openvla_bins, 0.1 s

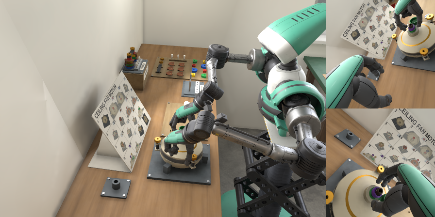R 83 97 1339, -3 86 51, -99 -8 8, 39, tips 15 20 125, 24 74 126, 6 73 125, -10 40 66, -22 39 60. L 58 164 1092, -3 86 52, 62 42 -66, 52, tips 15 -13 124, 24 -80 125, 6 -80 125, -10 -40 66, -21 -39 60. Base. Camera 926, 3 -85 -52

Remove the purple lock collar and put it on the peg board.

128 129 128 128 128 128 101 128 128 128 128 128 128 128 128 128 128 128 128 128 128 128 128 128 128 128 128 128 138 128 128 128 128 128 128 128 128 128 128 128 128 128 128 128 128 128 128
